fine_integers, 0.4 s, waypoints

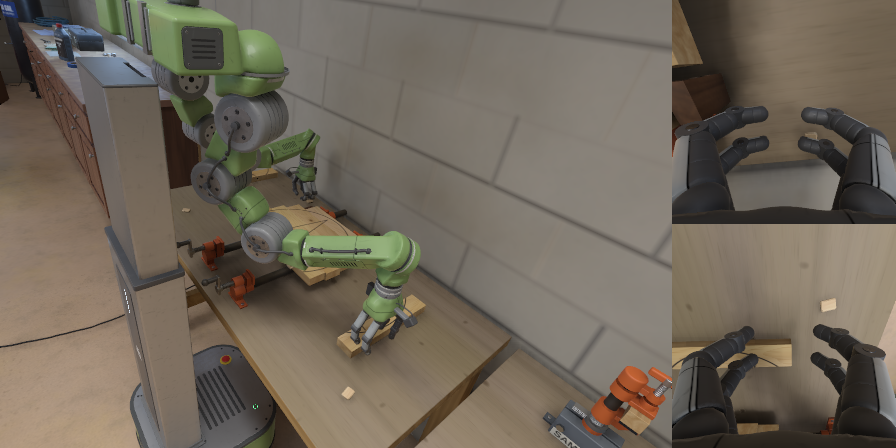R 255 -496 121, 0 0 -100, -100 -1 0, 65, tips 18 -41 147, 18 41 147, -18 41 146, -18 -40 146. L 576 263 61, -1 0 -100, 14 99 -1, 32, tips 18 24 131, 18 -24 131, -18 -24 131, -18 24 131. Base. Camera -280 -864 807, 59 62 -52, 77 -63 13
25489,-49550,12146,-22299,22109,15,6536,1843,-4065,14673,1842,4071,14658,-1842,4060,14634,-1842,-4048,14638,57613,26291,6126,-2220,-31199,70,3212,1844,2444,13097,1842,-2368,13072,-1842,-2394,13053,-1842,2386,13088,0,0,0

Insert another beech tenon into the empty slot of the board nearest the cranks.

25468,-49574,12144,-22276,22084,-81,6555,1843,-4081,14674,1842,4105,14660,-1842,4019,14615,-1842,-4079,14640,62117,30877,3926,-2540,-31263,12,3202,1844,2350,13073,1842,-2363,13064,-1842,-2421,13055,-1842,2418,13093,-49,-8,-1
